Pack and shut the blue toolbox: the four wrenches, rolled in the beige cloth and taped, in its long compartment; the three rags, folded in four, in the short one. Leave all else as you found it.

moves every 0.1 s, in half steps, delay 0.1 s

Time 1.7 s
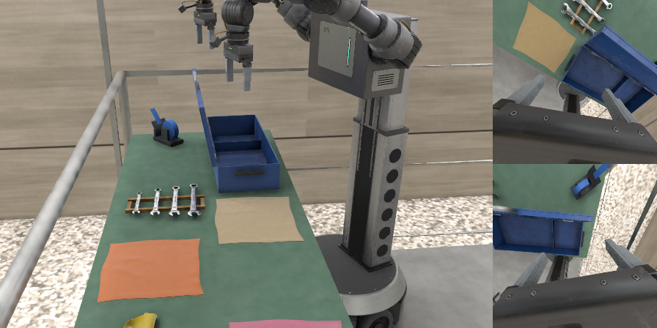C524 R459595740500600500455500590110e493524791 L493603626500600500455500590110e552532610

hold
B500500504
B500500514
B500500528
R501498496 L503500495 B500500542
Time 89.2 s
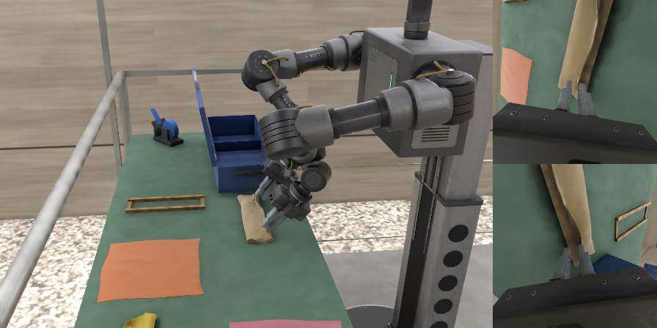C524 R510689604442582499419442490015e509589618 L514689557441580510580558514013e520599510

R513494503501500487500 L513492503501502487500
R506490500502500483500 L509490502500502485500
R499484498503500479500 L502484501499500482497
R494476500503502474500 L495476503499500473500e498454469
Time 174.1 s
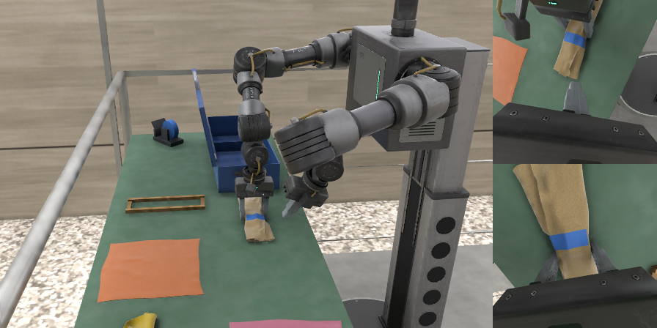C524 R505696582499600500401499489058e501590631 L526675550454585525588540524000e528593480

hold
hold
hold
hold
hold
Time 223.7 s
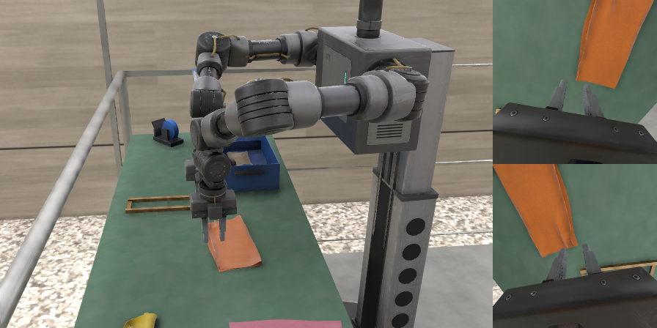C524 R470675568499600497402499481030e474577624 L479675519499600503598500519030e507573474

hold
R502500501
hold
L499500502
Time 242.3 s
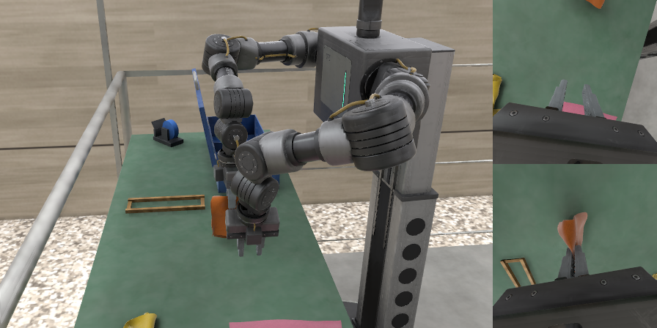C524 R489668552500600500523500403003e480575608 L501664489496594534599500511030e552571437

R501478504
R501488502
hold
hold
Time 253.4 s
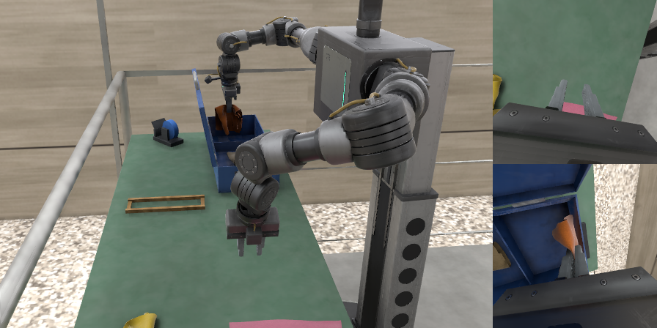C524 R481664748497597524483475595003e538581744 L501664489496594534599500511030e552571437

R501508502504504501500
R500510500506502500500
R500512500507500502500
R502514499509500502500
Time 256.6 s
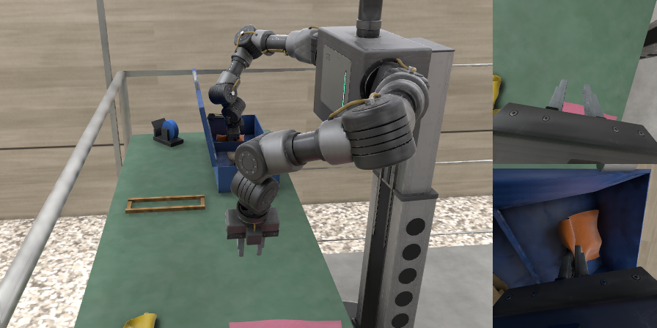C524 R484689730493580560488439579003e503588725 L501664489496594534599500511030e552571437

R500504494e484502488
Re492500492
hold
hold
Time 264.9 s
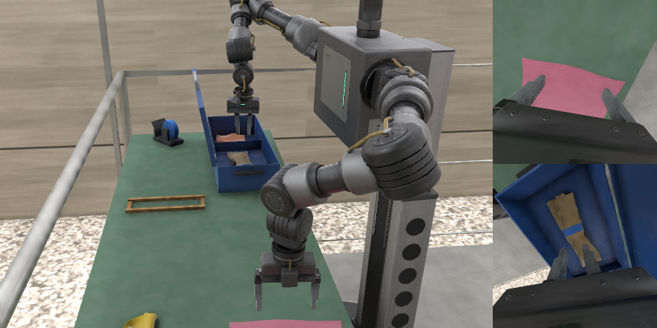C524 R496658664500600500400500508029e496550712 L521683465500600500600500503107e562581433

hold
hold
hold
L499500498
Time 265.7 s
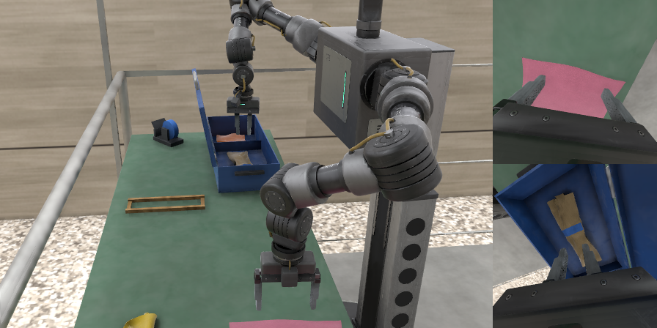C524 R497658664500600500400500507029e496551712 L521683465500600500600500503107e562582433

L502526499
L501536498
L501540498499502498500
L502536499
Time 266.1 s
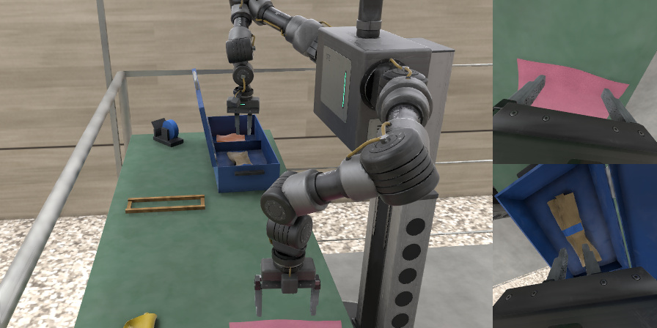C524 R497658664500600500400500507029e496551712 L521688465500600500600500503107e561584434

L500530500
L500522500
L500518500
L502514499
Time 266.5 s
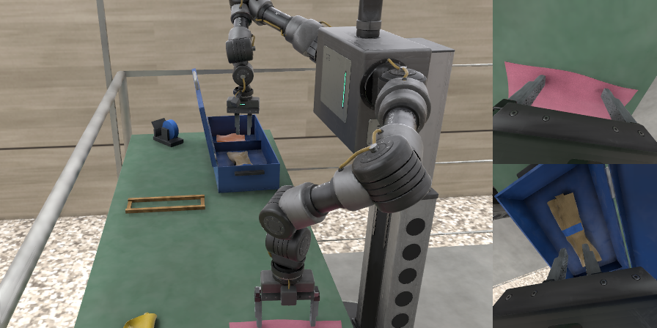C524 R497658664500600500400500507029e496551712 L521695464501600500600499502107e558588435

L500510500
hold
hold
L500506506
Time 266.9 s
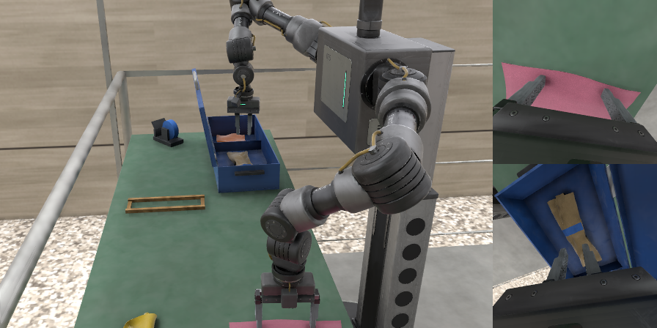C524 R497658664500600500400500507029e496551712 L521696465500600500600500502107e558589435

L500506515500498500500
L497506528500496500500
L495506543500494500500
L492506554500494500500e455506518
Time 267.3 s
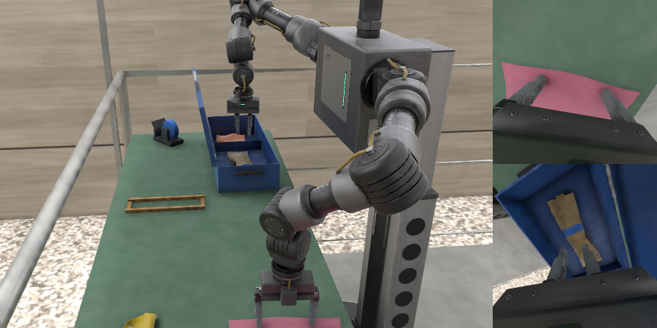C524 R497658664500600500400500507029e496551712 L521696467500600500600500504107e557589435

L490508563502494499500e448506522
L489508567502492499500
L492506570500492500500
L491508569500494500500
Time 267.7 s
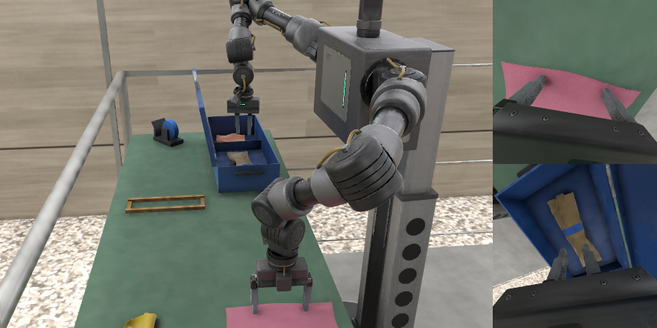C524 R497658664500600500400500507029e496551712 L518696480500600500600500509107e547590440

L488508565500496500500
L488508565500496500500
L489508567502496499500
L487508570502494499500e440514547
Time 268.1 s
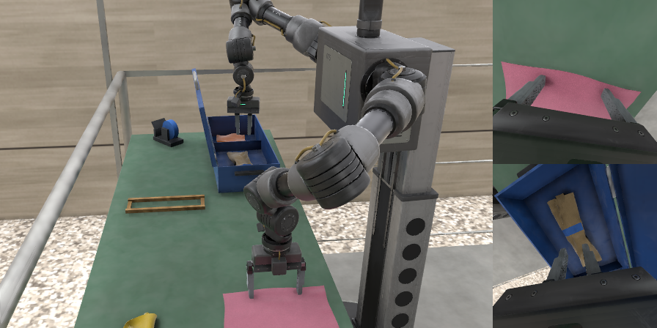C524 R497658664500600500400500507029e496551712 L516696494500600499599500513107e535593447

L488508571
L487508574500496500500
L485508574
L485508574499496498500
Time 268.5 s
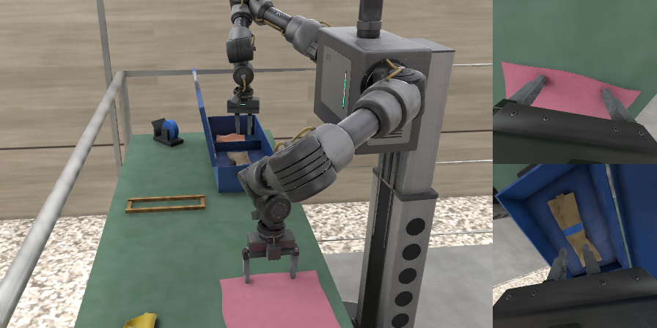C524 R497658664500600500400500507029e496551712 L514696509500600500599500516107e523595457

L485508574
L486508572500498500500e450512569
L487508574e453508571
L484508573
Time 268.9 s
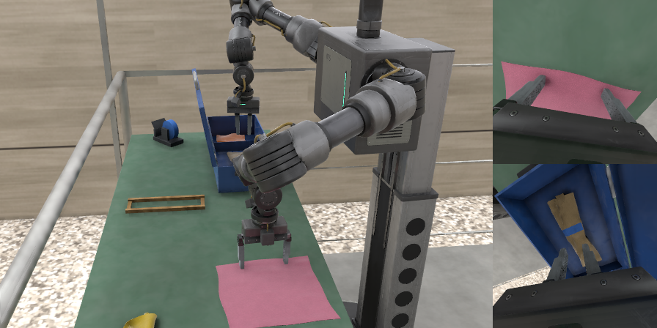C524 R497658664500600500400500507029e496551712 L510696524500600500598500518107e511598471

L486508572
L487508576
L486508580
L483508585
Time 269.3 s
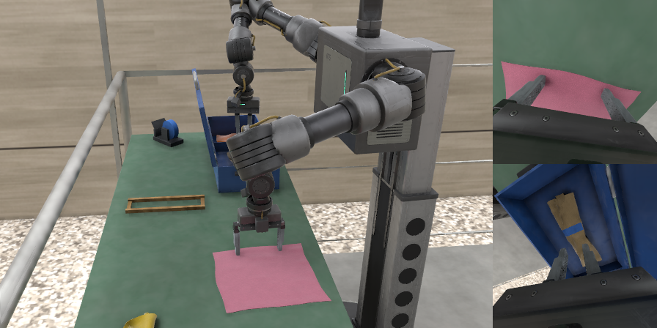C524 R497658664500600500400500507029e496551712 L507696539500600500598500518107e503599486

L483508585
L485508585
L486508580e482508581
L487508576e487506574
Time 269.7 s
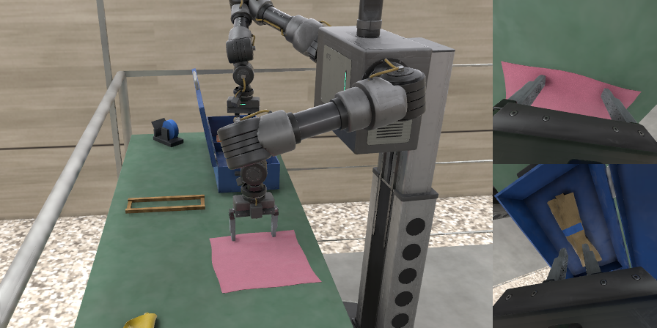C524 R497658664500600500400500507029e496551712 L504696557500600500598500518107e497601503

L487508570e492508570
L489508561e495508559
L491508550e498510548
L493508535e499506535
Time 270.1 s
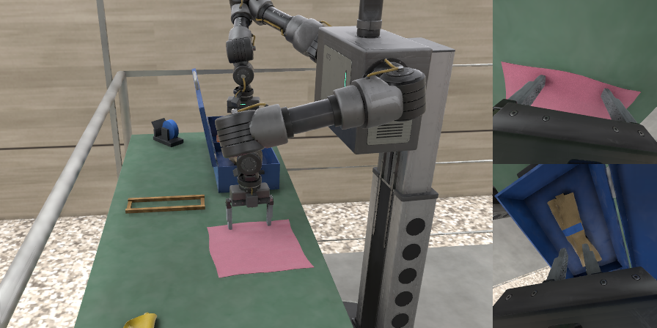C524 R497658664500600500400500507029e496551712 L501696572500600500598500518107e495601518

L495508522
L499508511
hold
hold
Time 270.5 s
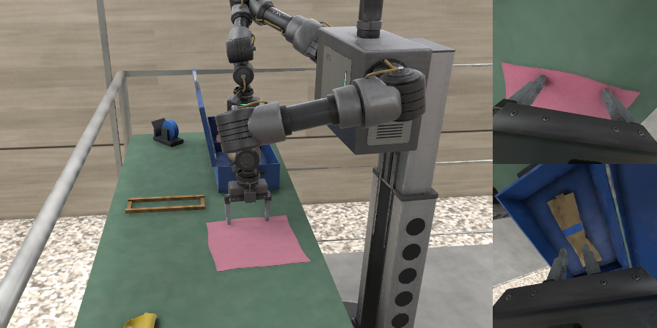C524 R497658664500600500400500507029e496551712 L500696577500600500598500518107e495602523

R497502488501496502500 L500498500
R493504475501494502500 L502488499
R490504463500494500500e469512469 L501476496e494470500
R490504455500492500500e468522471 L502468491e494452500
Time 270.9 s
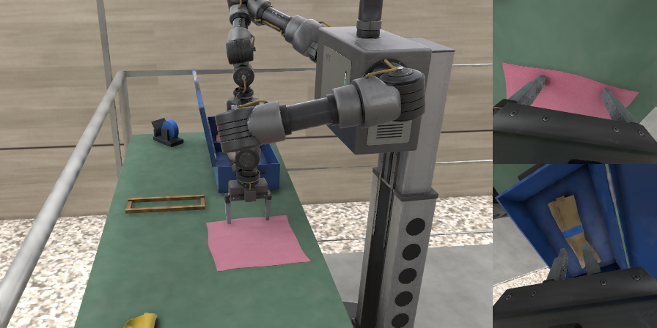C524 R496658662499600500400499505029e494550709 L500695577500600500598500518107e495601523

R494504454500492500500e465524464 L504468491e493458496
R497504451500492500500e464522460 L509472485499500498492e496472486
R500502446500494500500e463526456 L515476471
R501502442500494500500e463520446 L523476453500500500479
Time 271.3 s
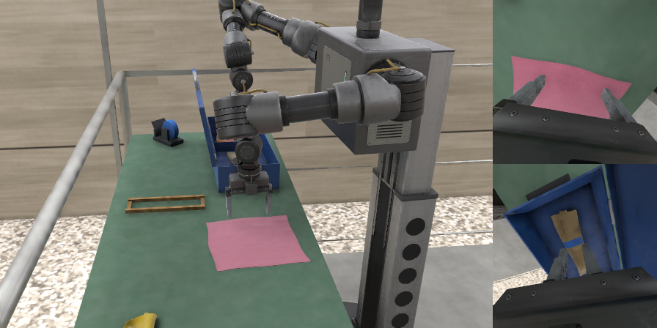C524 R494659652500600500400500499029e486555701 L501688575500600500598500518107e493593521

R503502435500494500500e462506434 L533476437
R504502431500494500500e464498420 L538478426500500500486
R506502428500494500500e468496411 L543482422
R508502428500494500500e472496412 L543484422500498500488
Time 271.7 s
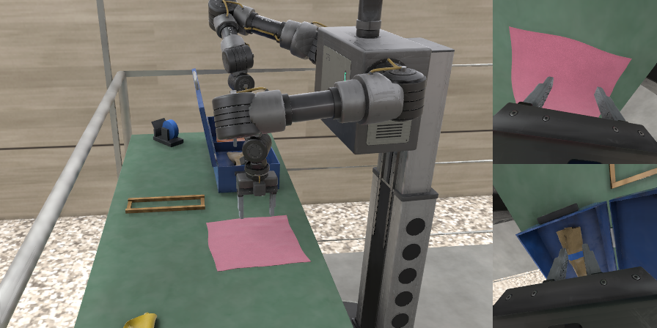C524 R495660639500600500400500495029e478557686 L507683562500600500598500518072e494589509

R508502428498494501500e478498417 L543488429
R508504428498494501500e482502418 L543492437499500498489
R513508424500492500500e484504409 L545496443
R521512422500492500500e488508402 L546500448499500498488
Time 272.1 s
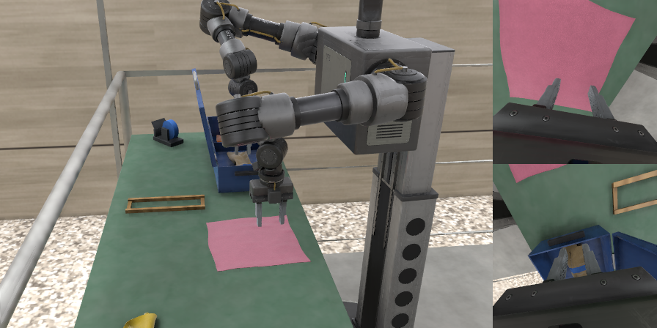C524 R496660623499600500400499491029e473557668 L517681547500600500598500519049e497587495

R528514418500492500500 L549500452500500500500e512500468
R534518418500492500500 L550500454500500500493e510486483
R535520431498494501500 L542500464e505486486
R532518442498494501500 L536500480499502498500e488456524
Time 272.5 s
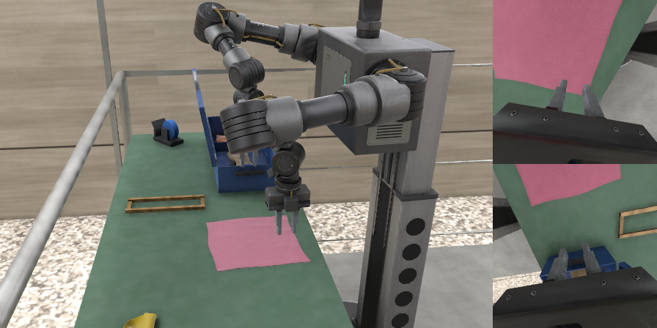C524 R502664605500600501401500484029e472560645 L527681536500600500598500519029e500586488

R532518450 L525500485e475408569
R533522452 L511498489e477404578
R537528453 L504498493500498500500e488436563
R541534452 L501498496500498500503
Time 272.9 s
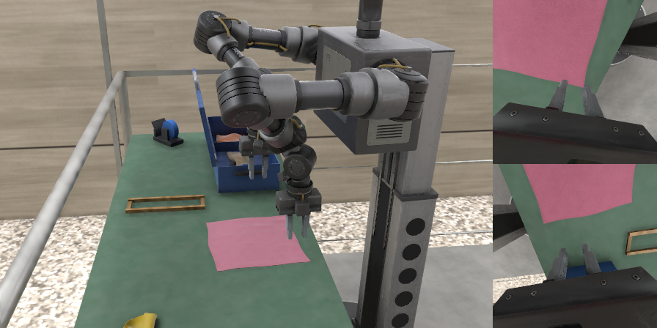C524 R509668593500600500402500482029e474564628 L533681532500600500598500518029e497572498

R543538453500498500500
R543538460
R541536466 L500500500500500500496
R533530477
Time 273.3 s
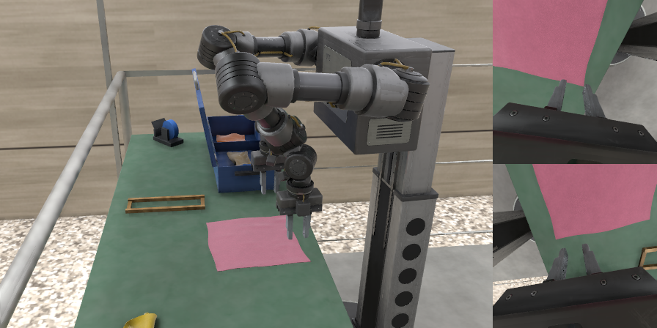C524 R518676583500600501402500481029e478573614 L533680531500600500598500519032e496568502

R523520486e510534477 L501500502
R511510493
hold
hold
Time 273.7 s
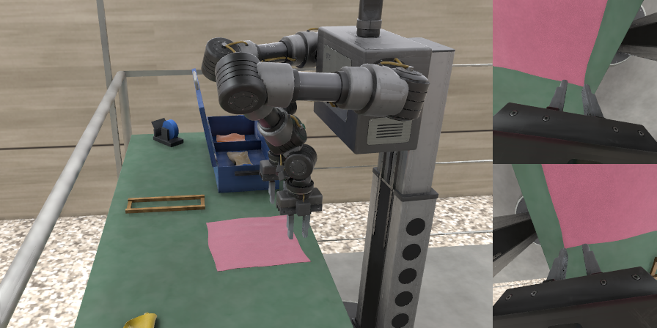C524 R523681580500600500402500481029e480579608 L533680531500600500598500519028e496568502

R500500500
hold
hold
R504512499 L502514501e500524492
R508526498e500538500 L504528501e501550479
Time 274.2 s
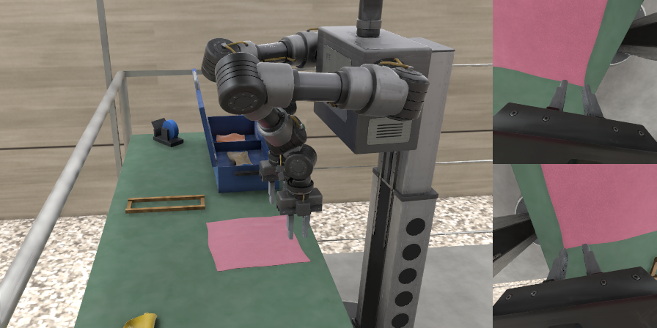C524 R523681580500600500402500481029e480580608 L533681531500600500598500519028e496568502

R510538497e502552499 L506538498e504566470
R512542497 L508544500e506576467
R510542497e505554503 L508542500e508574469
R508534498e501558512 L506536500e513564470
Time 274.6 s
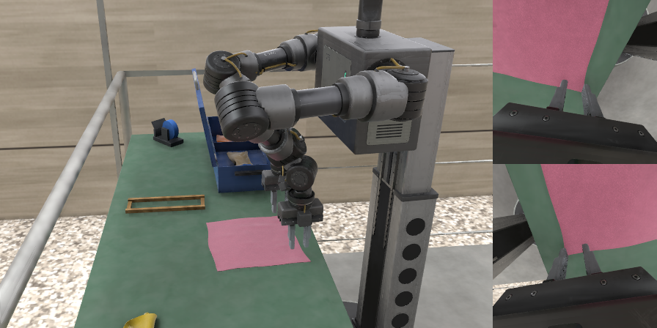C524 R525689579500600500402500481029e481589607 L535689532501600500598499519028e497581497

R504526501 L502528501e510546477
R502520501 L501520502e508532483
R502516499 L500516500e510530483
R500514500 L502512499e510526483
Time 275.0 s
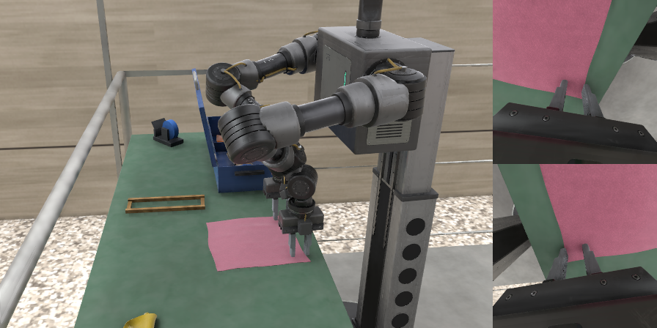C524 R526695579500600500402500481029e482598609 L535695532500600500598500519028e499592492

R500510500 L500508500e509520485
R500506500 L500506500e507516488
hold
R500504500500500500497 L500506500500500500497
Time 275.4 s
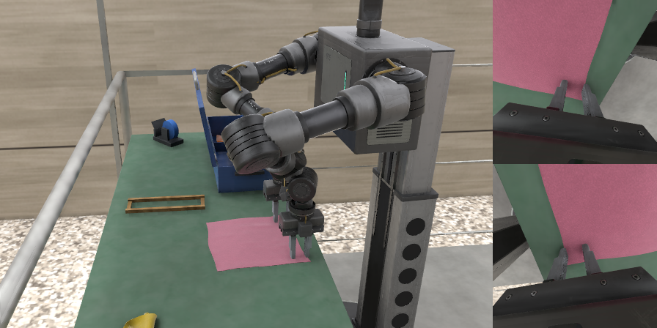C524 R526696579500600500402500481028e482599609 L535696532500600500598500519028e501596488

R498504501 L498506501
R498504501500500500493 L498506501500500500493e507516488
R494504500 L496506499e509518481
R491504498500500500493 L493506498502500499493e514514482
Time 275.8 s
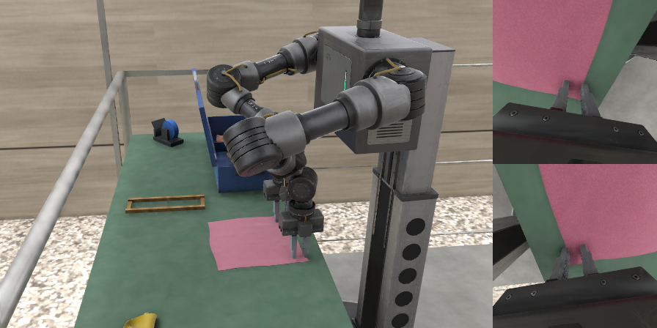C524 R526696579500600500402500481022e482599609 L535696532500600500598500519022e502598487

R489504499 L491506498e512512484
R490504501500500500494 L489506499500500500493e512516482
R489504499 L489506499e510516485
R489504499500500500497 L491506496500500500497e512514482
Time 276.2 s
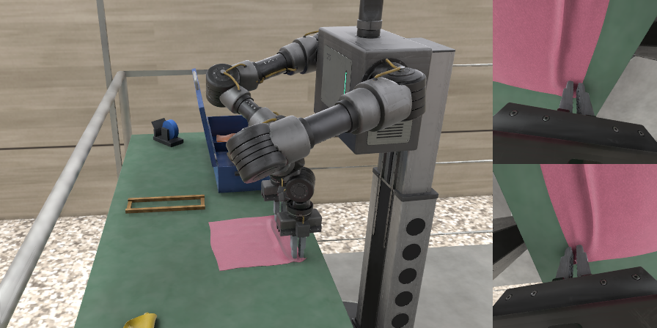C524 R525696579500600500402500481008e481599610 L533696532501600500598499519008e504600484

R491504498 L491506496
R492504500 L493506496
L493506498
R494504502 L493506498
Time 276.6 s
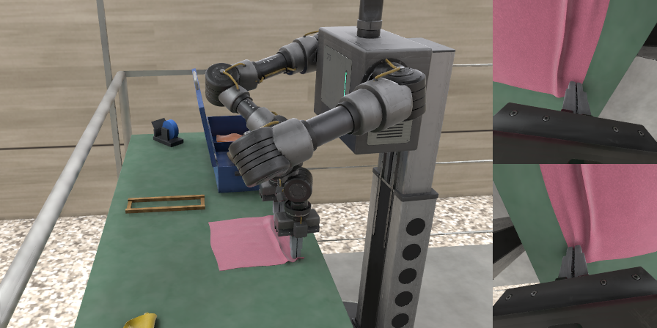C524 R523696578500600500402500481002e481599611 L532696531501600500598499519001e505601482

hold
hold
R496504501
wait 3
R496496501499500504500 L498498499499498504500
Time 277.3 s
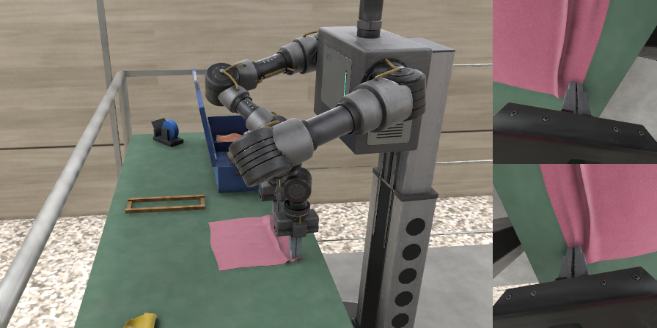C524 R523696578500600500402500481002e480598611 L532696531501600500598499519001e505601481

R496488501498500509500 L496490499500498508500
R496480501499500511500 L496480499501500512500
R498474501499500511500 L498474499501502512500
R498472501499500511500 L500472500501500510500
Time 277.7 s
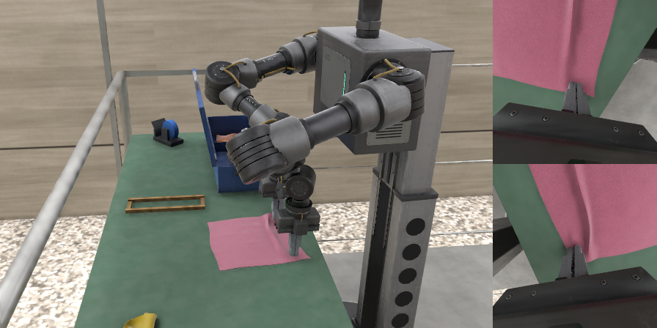C524 R522693578494600499402494481002e481596609 L531693531494600501598506519000e504599483

R498472501498500509500 L498474501500500508500
R493474498 L492474500502500506500
R489474497499500502500 L489474499503500503500
R487476497 L489476499e491452506
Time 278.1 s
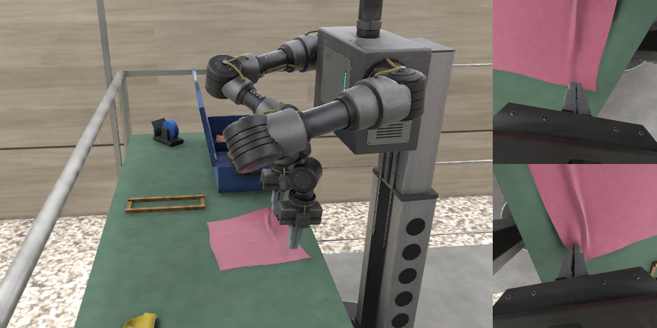C524 R521687578489599497402489481002e482591606 L530687531489599502598511519000e502595486

R489482499499500502500 L489482499501500502500e483440523
R494490502 L492490500e487456520
L498496501
R500500500
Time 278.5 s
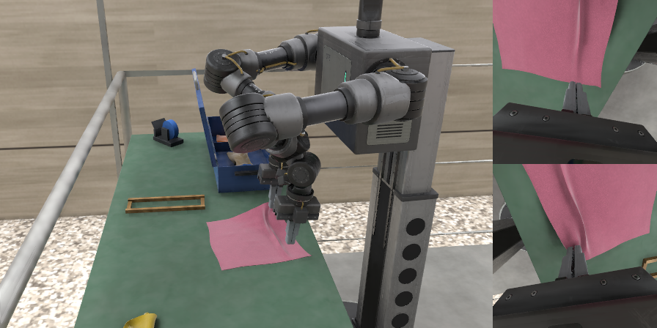C524 R519684578488599496403487481002e481587607 L528684531487599502597512519000e500585488

hold
hold
hold
L499500502
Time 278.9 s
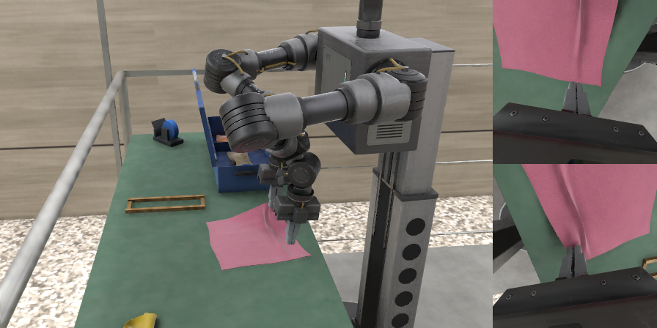C524 R519684578488599497403487481002e481587607 L528684530488599503597512519000e500585488

hold
L501500502e496494509
hold
hold
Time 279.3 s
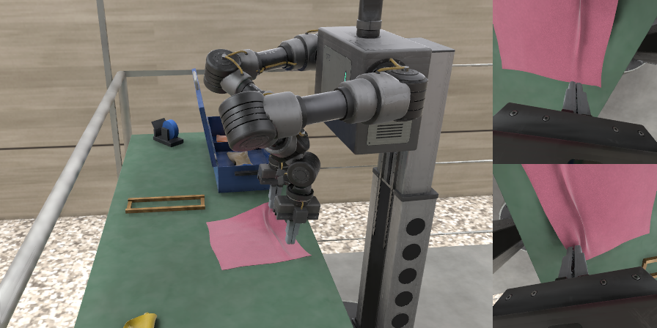C524 R519684578488599497403487481002e481587607 L528684531487599503597512519000e500584489

R501506504501500498500 L505504505499498498508
R504514507503498495500 L508508508498498494516e499518504
R505520511502496493500 L512512513500496492500e501524504
R506522513502496491500 L515514517500496492513e499526513
